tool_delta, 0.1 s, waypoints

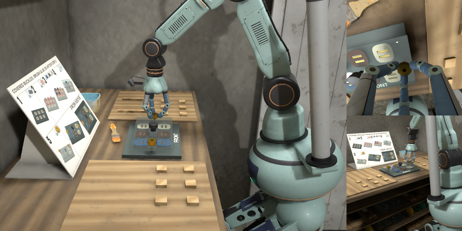R -56 477 1263, 1 100 0, 66 0 75, 26, tips 0 -21 147, 19 11 146, -17 10 146. Base. Camera 539, 1 36 93, 100 -3 0

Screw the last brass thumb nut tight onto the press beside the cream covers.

R501500498500500600485t500512495i489491495m513492493 B500500500
